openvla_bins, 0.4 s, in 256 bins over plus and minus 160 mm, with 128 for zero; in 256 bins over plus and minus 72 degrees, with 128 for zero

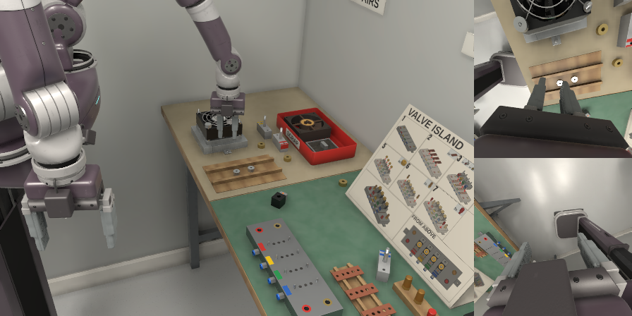R -247 124 715, -2 84 55, -100 2 -7, 94. L -28 -73 1354, -2 83 55, 100 5 -4, 30. Base. Camera 799, 2 -84 -55

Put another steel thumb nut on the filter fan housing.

128 128 128 128 128 128 255 146 184 131 129 99 109 82 128 128 128
